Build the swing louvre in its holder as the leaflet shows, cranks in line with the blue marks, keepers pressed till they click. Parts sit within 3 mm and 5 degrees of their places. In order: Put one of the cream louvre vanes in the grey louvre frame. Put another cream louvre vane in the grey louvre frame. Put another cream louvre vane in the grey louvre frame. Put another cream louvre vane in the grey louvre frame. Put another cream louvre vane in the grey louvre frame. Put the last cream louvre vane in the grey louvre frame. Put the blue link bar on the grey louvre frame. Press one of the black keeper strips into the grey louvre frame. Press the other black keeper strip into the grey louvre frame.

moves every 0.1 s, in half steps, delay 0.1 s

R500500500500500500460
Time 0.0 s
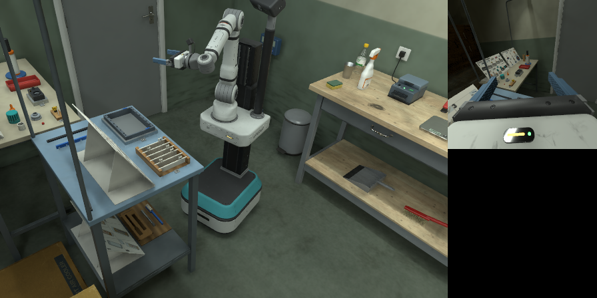C537 R439659633409507542542502591110e523631692

R504510494499498498460
R509526484499494496460
R518550466497482491460
R526576448494470483460
R533594437493458475460
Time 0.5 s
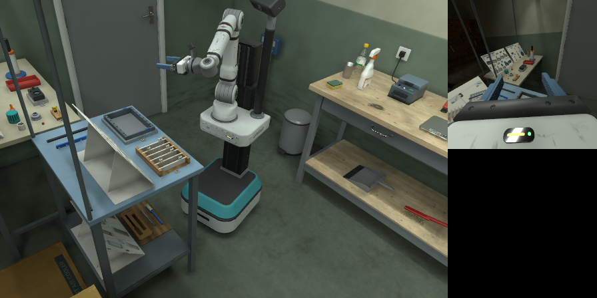C537 R442667627406513533533501594078e523631692

R534602430495448468460
R537604431498444465460
R539602433501442461463
R541600432505440462500
R542596434508440463500
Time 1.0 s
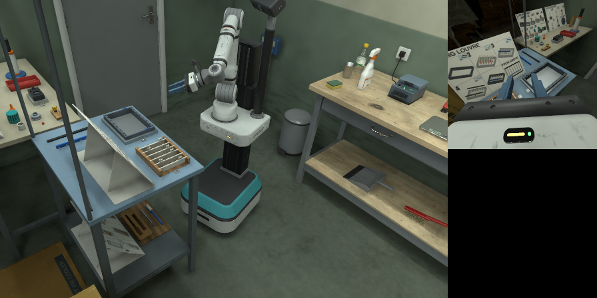C537 R452695609410542487486500599033e524631698

R543598436511442464500
R545602435514444467500
R544596439514452474500
R539584448512462481500
R527562463508474487500
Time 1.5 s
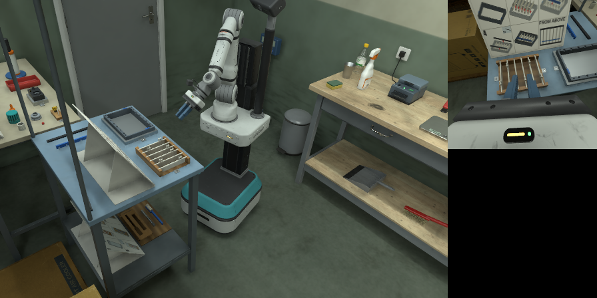C537 R464720592439566456441500581018e523631693

R516542475505486492500
R510522486503494497500
R504508494
hold
hold
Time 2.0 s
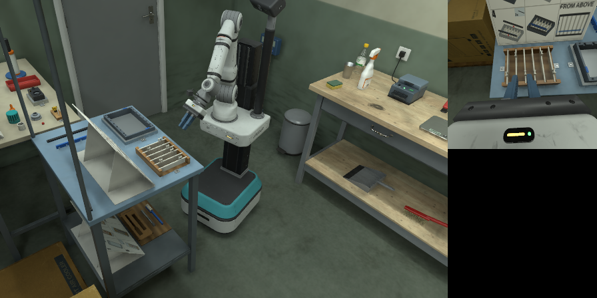C537 R468728588447571454434500575018e520631685

hold
R491514493
R480530486
R466550476
R455564469
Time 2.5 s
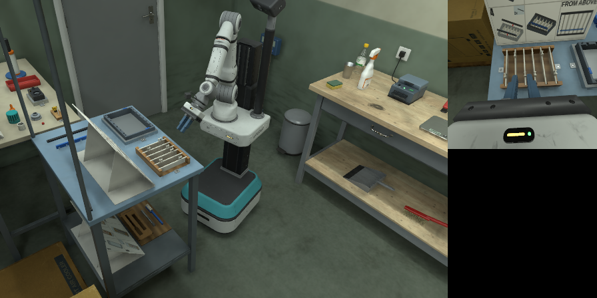C537 R465733585447571454434500575018e519631681

R449576465500502500500
R446580462
R448576463498502501500
R454566468
R466548476
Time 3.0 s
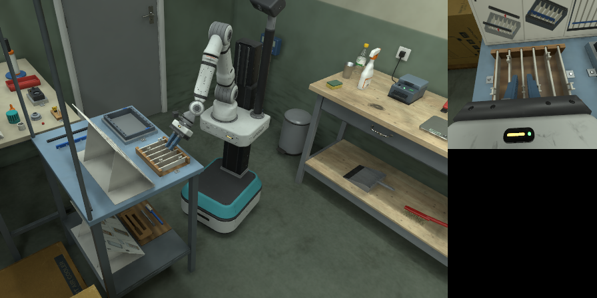C537 R451753576446571454435500576018e507637656

R474532482
R483522487
R488518490
R494510494
hold
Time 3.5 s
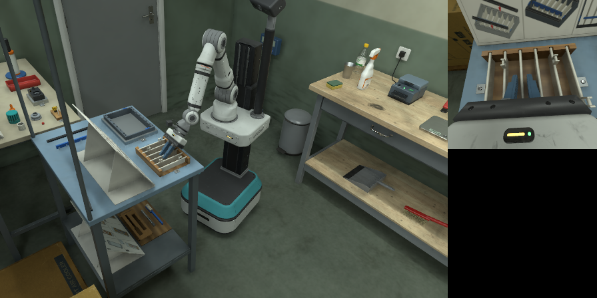C537 R445761571446571454435500576018e501643646

hold
R500500500500502500482
R500500500
hold
hold
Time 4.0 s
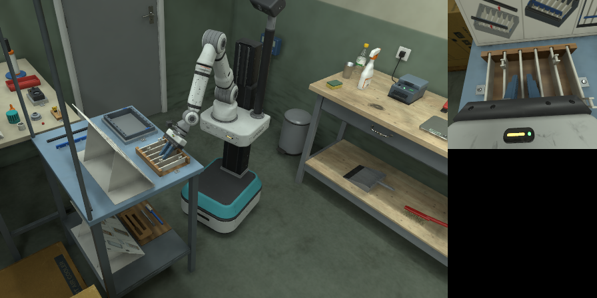C537 R445761571446571455436500577013e500643645

hold
hold
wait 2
R500480500
R498460501
R497442503
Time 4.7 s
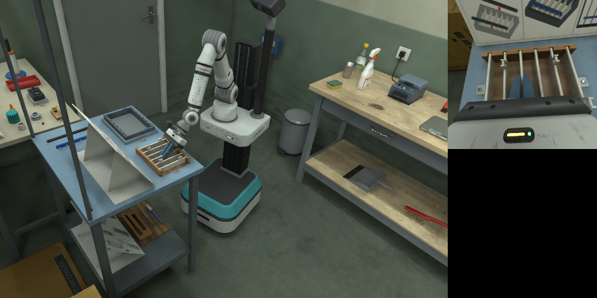C537 R445760571446571455436500577005e501643646

R493436509498500501500
R478446527498502501500
R461464550500504500500
R443484572505506496500
R429494587507506495500
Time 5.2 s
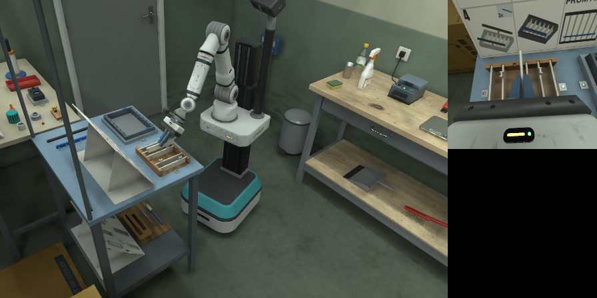C537 R440746577445570455437501578005e504637659

R424500596507506495500
R425502597506504494500
R424500596506500494500
R424500596504498494500
R426500597502496495500
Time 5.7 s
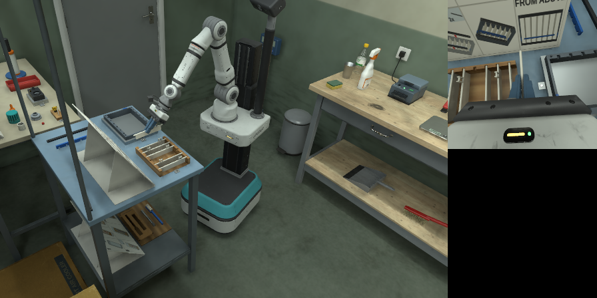C537 R420745601448575460439500579005e499635669

R426500597501496497500
R422500596500496500500
R420500597498494501500
R420498597497494503500
R418496598496496506500
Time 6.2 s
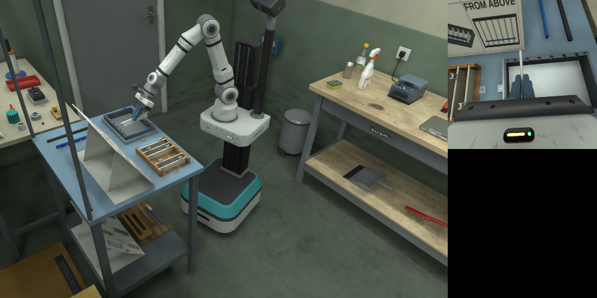C537 R399745627452577458435501576005e490637677

R419496595495500510500
R423496592494502513500
R436504576495502510500
R453516557498504505500
R471528532
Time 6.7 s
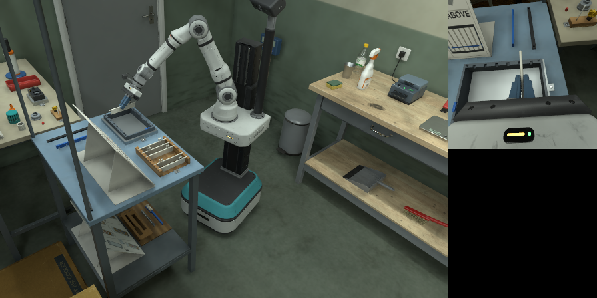C537 R378744651447571454434500575005e478641685

R490532512499502498500
R499520503
R500506500
hold
hold
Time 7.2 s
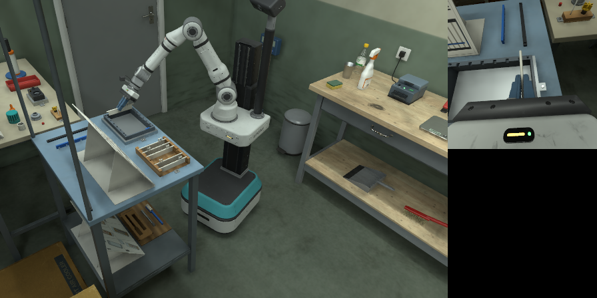C537 R375750656446571454436500577005e472644686

hold
R501500497
R501502496
R500502494
R498502494500498500500
R499504496
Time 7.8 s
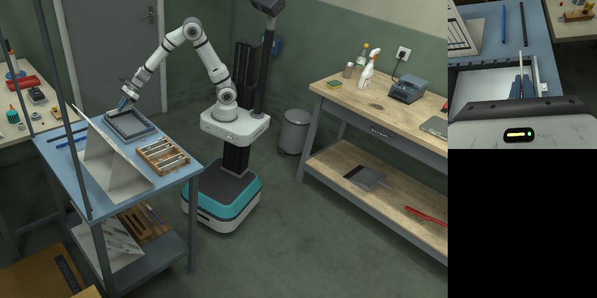C537 R374750655446571454436500577005e472644686

R500508500
R502510499
R500510500
R500510500
R501510502
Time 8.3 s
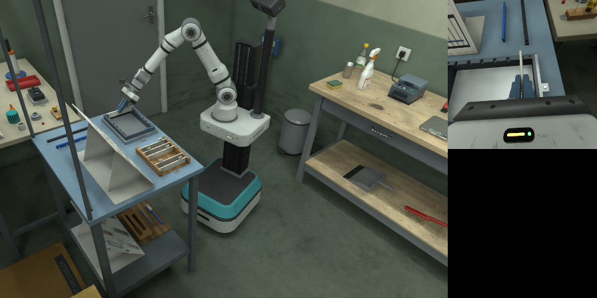C537 R374753654446571454435500576005e470645686

R501510502
R500510500
R500510500
R500510500
R500510500
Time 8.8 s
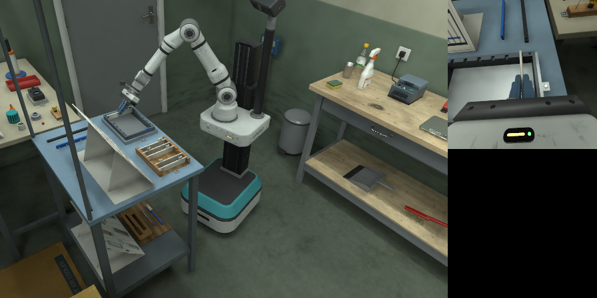C537 R374756654446571454435500576005e469646686

R500510500
R500510500
R500510500
R500510500
R502510499
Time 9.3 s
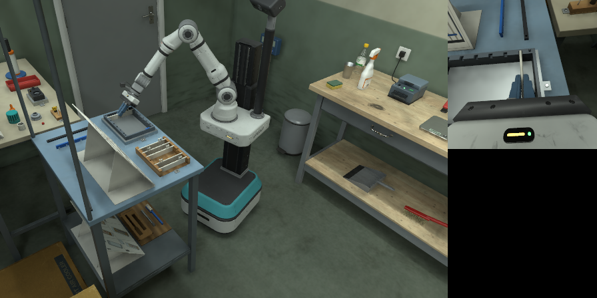C537 R374758654446571454435500576005e467647685

hold
hold
R500500500
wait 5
R500500500500500500511
hold
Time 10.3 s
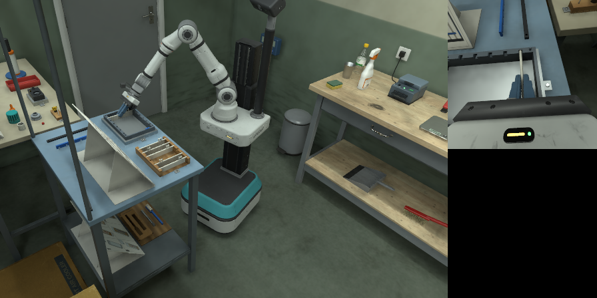C537 R374759654446571454435500576005e466648685

hold
hold
hold
hold
R500478500
R502456499500500500511
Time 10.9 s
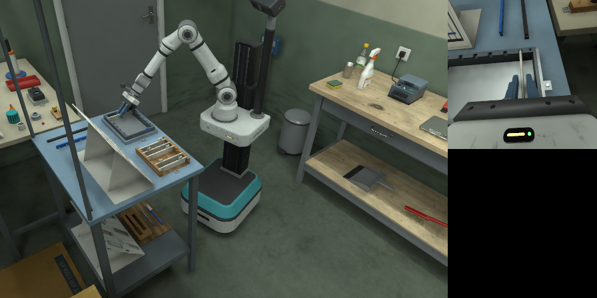C537 R374759654446571454435500576016e466648685

R511444490501496502500
R525448474501488504500
R550464450501474504500
R576480428501460502500
R591488412500446500500
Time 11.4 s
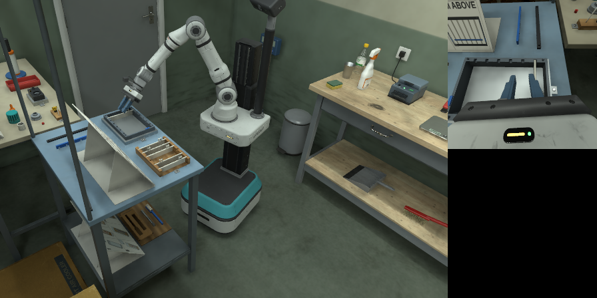C537 R383747647451570447425498567027e476642685

R598490407499436498500
R602490406499430498500
R605490407502424499500
R606490411504422499500
R603490414503420497500
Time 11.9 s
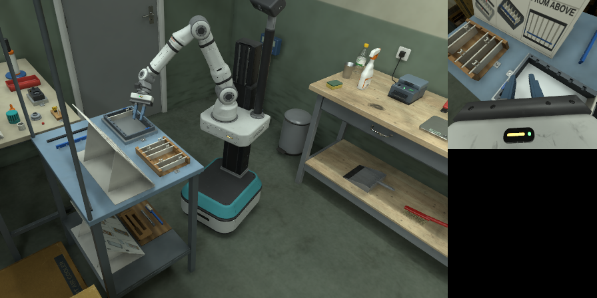C537 R410744622490571430401497511027e481640680

R604492416503420497500
R600492419504424499500
R592490426504434499500
R579492435504448499500
R556494454502464499500
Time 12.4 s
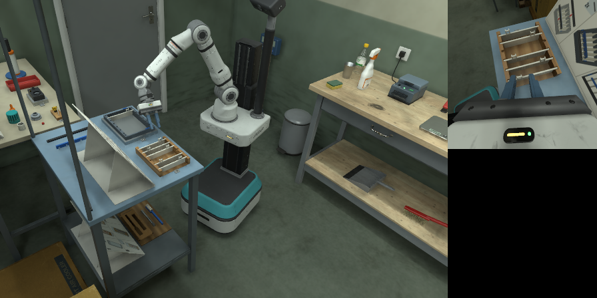C537 R436742601535574442415499447027e481642669

R536496470500478500500
R516498486500490500500
hold
hold
hold
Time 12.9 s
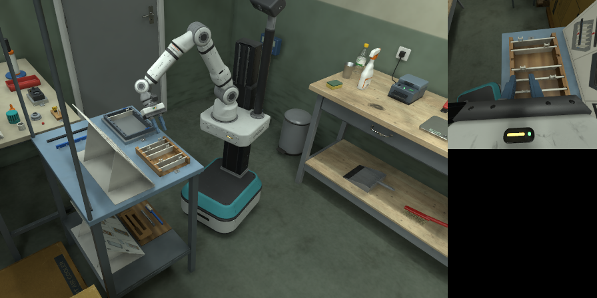C537 R443741596542575449423500436027e481642665

R509512488
R521524475
R529538464
R532546459
R526542465
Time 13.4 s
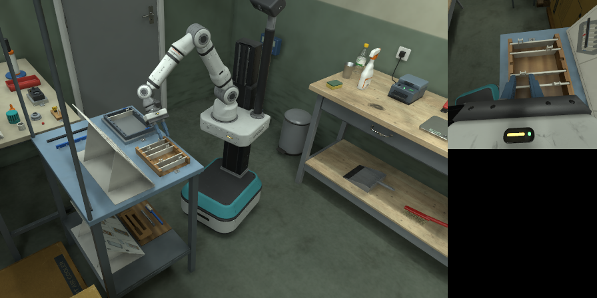C537 R447747590543575449423500436027e481644661

R518534479
R511526490
R508522493
R504512494
R502502499500498500500
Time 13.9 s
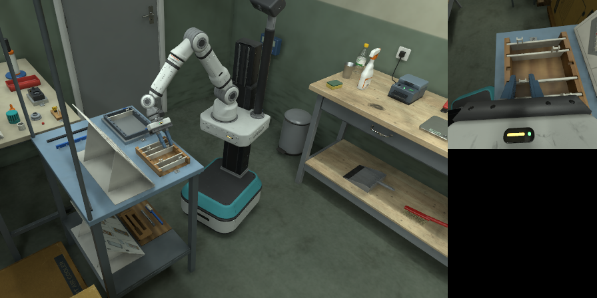C537 R451756585543574449423500436027e479647656

hold
R498500501500500500473
hold
hold
hold
hold
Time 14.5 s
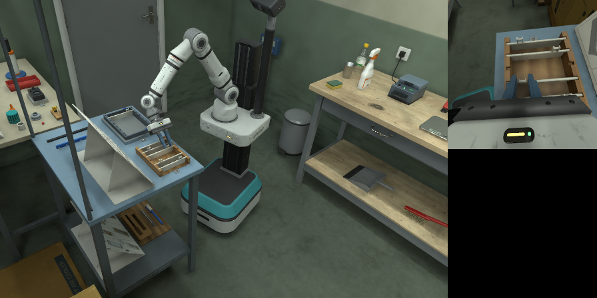C537 R451756585543574449423500436018e478647656

hold
hold
hold
R500480500
R500456500
R496436506
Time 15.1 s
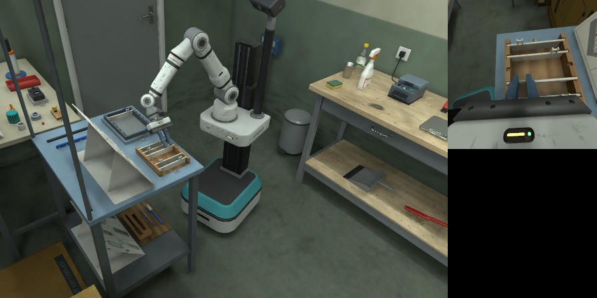C537 R451753585543575449423500436015e479647656

R488430515
R471446536
R453470557
R436488576
R426494589
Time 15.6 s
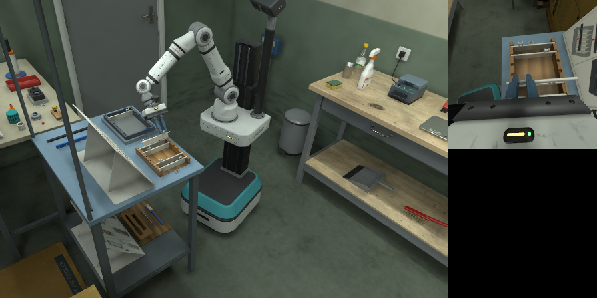C537 R443740595543574449423500436015e483642664

R421496594
R423498594
R426498590
R431500585
R443510567
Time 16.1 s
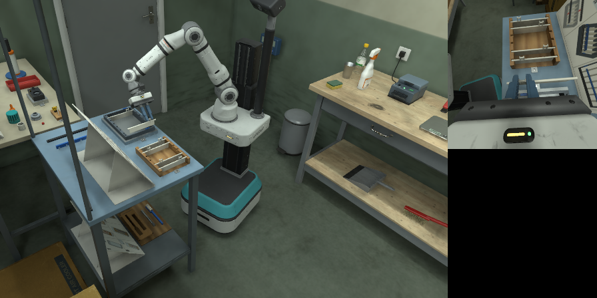C537 R423739619543574449423500436015e473645672

R459522547500500500500
R479528525
R493528509
R499520503
R500508500
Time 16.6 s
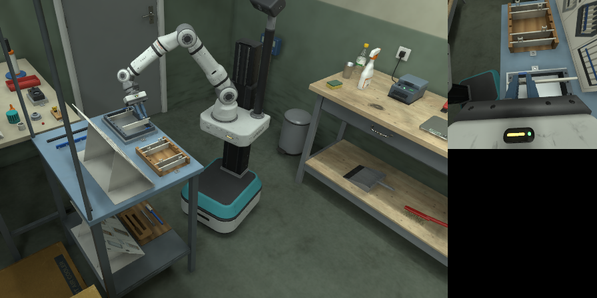C537 R415745628543574449424500436015e465649676

hold
hold
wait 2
R502500499
R502502499
R502506499
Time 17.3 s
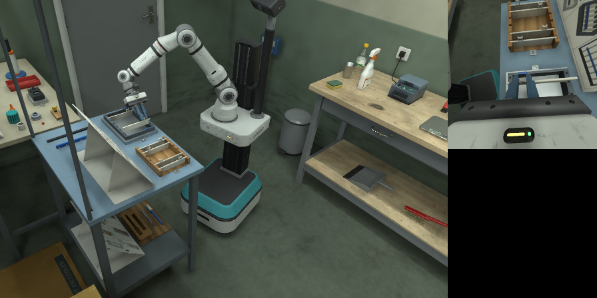C537 R415745628543574449423500436015e464650676

R500508500
R500510500
R500510500
R500510500
R500510500
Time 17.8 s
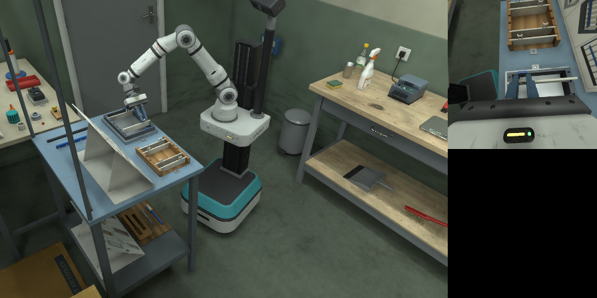C537 R415748628543574449423500436015e464650675

R500510500
R501510502
R501510502
R500508500
R500508500
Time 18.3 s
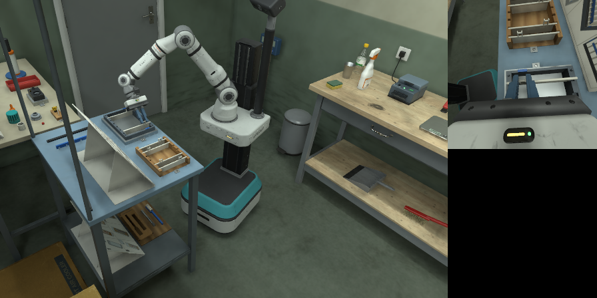C537 R415751628543574449423500436015e462651675

R500510500
R500510500
R500510500
R502510499
R500508500
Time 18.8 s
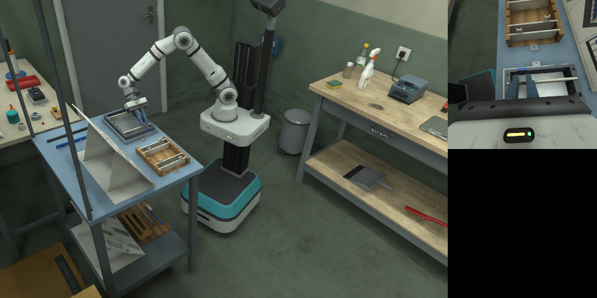C537 R415753628543574449423500436015e461652675

R500506500
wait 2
R501500502500500500510
R501500502500500500508
R500500500
hold
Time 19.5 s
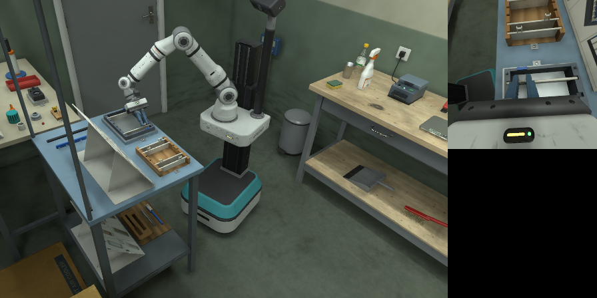C537 R415754628543574449423500436018e460653675

hold
hold
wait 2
R500482500
R501462497500500500504
R503456486
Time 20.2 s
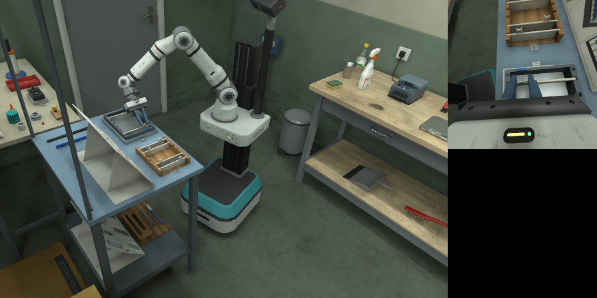C537 R415752628543574449423500436023e461652675

R506460468
R507472438
R510482411
R513486393
R513486389
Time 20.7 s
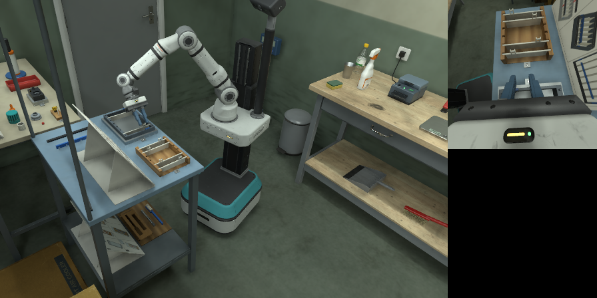C537 R418744612543574449424500436027e465650670

R513488402
R512490417
R508492440
R504494463
R500496483
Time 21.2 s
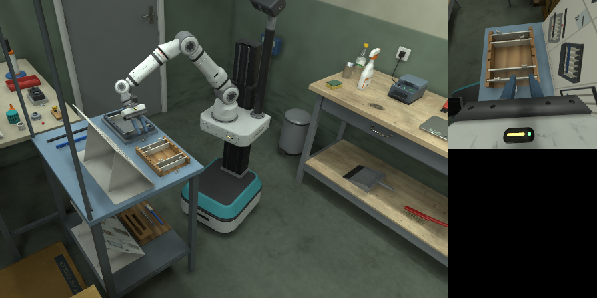C537 R421741590543574449424500436027e467653659

R501498496
hold
hold
hold
R509512488
R521526475
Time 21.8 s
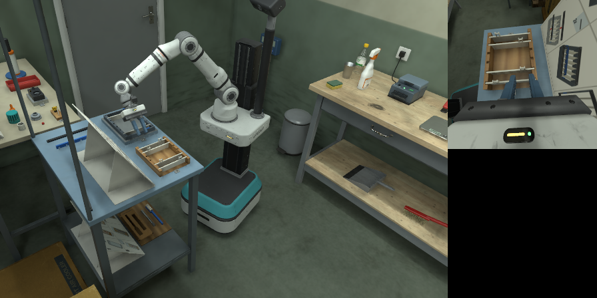C537 R421741589543574449423500436027e467653658

R529540464
R534546460
R527544469
R518536481
R510526488
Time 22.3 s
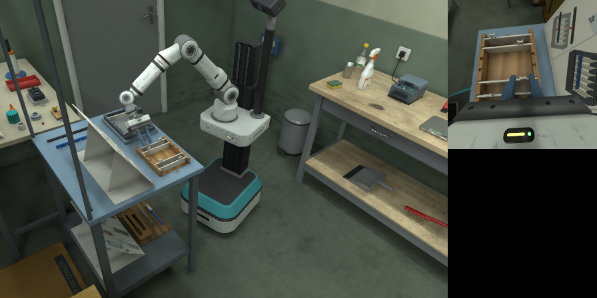C537 R428751580543574449424500436027e467655653

R507520491
R505512496
hold
hold
R498500501500500500473
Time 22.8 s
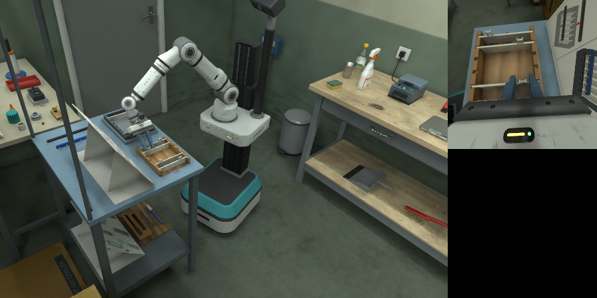C537 R430755578543574449423500436027e466657651

hold
R500500500
hold
hold
hold
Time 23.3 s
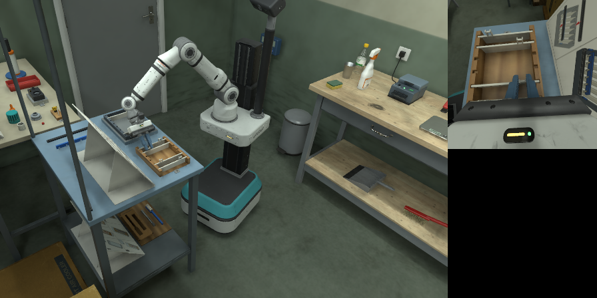C537 R430756578543574449423500436015e466657651

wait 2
R500476500
R499450503500502500500
R496426508496512501500
R490418514492528503500
R482438528492550501500
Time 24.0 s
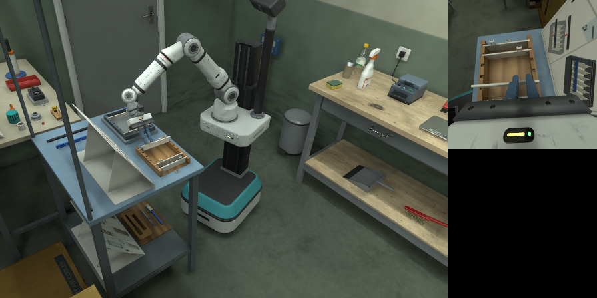C537 R429744579539573444419498441015e470653654

R476466539491570499500
R471486544492580496500
R472494546494582496500
R473498544497582497500
R473498544501582496500
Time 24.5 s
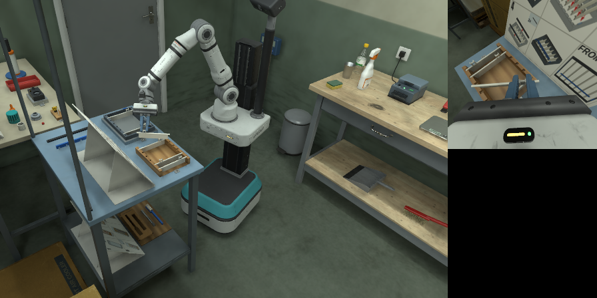C537 R422737590496568427400499505015e485640668

R476500547504582494500
R477500549505582492500
R478500551504582492500
R480502550502582493500
R480500550499580496500
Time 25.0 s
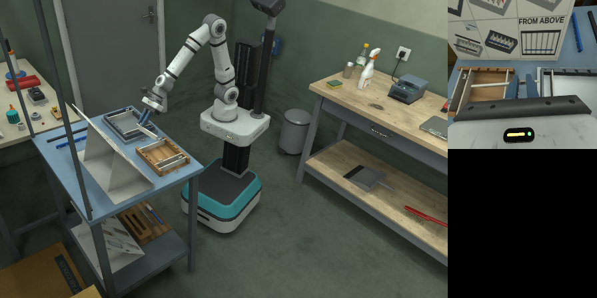C537 R415737604451572450432504573015e499634673

R478496551496582501500
R478494551496582506500
R481496554496582506500
R484496555499584503500
R484498557500584500500
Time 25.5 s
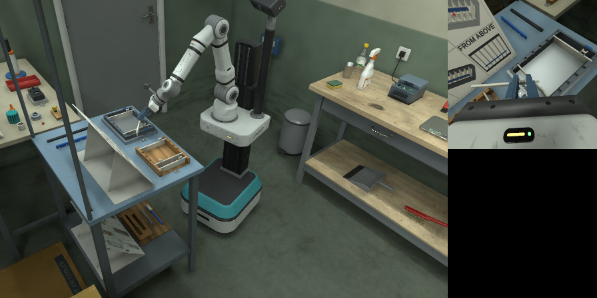C537 R410737619429570496501508600015e502634671

R487500558501584496500
R489502559502582493500
R493516556504574492500
R495530546507562489500
R497538527505538492500
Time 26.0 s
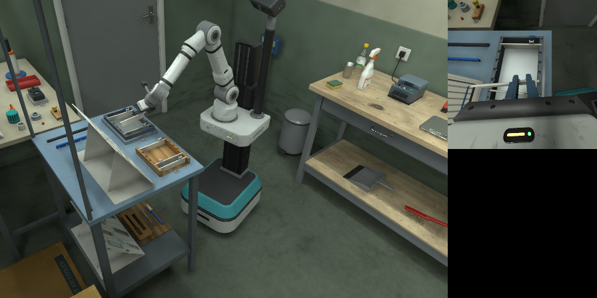C537 R408739635449574544568504573015e493639661

R497536510503514497500
R501520502
R500506500500500500500
hold
hold
hold
